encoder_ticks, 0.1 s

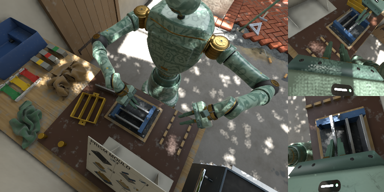R joints 96 27 -83 85 -96 73 -57, 566 -1 97, 1 61 -79, 100 -1 1, 10. L joints 95 72 -71 111 -93 68 -37, 543 250 193, 42 -60 -68, -82 -57 -1, 24. Torso joints 239. Base. Camera 787 158 815, -38 -19 -91, -50 86 3
3138,2353,1105,3019,960,2879,1403,10,3135,2866,1242,3315,995,2817,1627,24,239,0,0,2048

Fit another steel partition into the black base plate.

3124,2355,1103,3021,957,2866,1403,0,3134,2866,1243,3316,995,2816,1627,24,239,0,0,2048
